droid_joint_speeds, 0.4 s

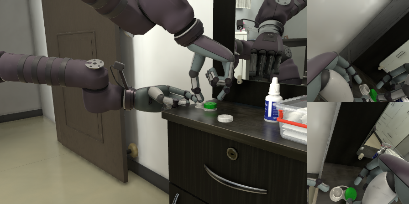R joints -13 29 -28 88 -45 32 70, 709 -433 656, 13 6 -99, 67 -74 4, 17, tips 15 18 139, 15 66 141, 7 35 80, -9 32 70, -22 31 62. L joints -8 82 55 58 -8 -4 21, 720 -372 635, -8 -99 -12, -100 8 0, 14, tips 15 -21 139, 15 -64 140, 7 -35 79, -9 -32 70, -22 -32 62. Torso joints 111. Camera 92 -680 789, 81 54 -21, 55 -84 -4

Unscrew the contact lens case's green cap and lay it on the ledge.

[-0.02, 0.03, -0.06, 0.06, -0.04, -0.11, 0.06, 0.84, 0.000, 0.000, 0.000, 0.000, 0.000, 0.000, 0.000, 0.000, 0.000, 0.000, 0.000, 0.000, 0.000, 0.000, 0.000, 0.00, 0.00, 0.00, 0.00, 0.00, 0.00, 0.00, 0.85, 0.000, 0.000, 0.000, 0.000, 0.005, 0.000, 0.000, 0.000, 0.000, 0.000, 0.000, 0.003, 0.000, 0.000, 0.000, 0.000]
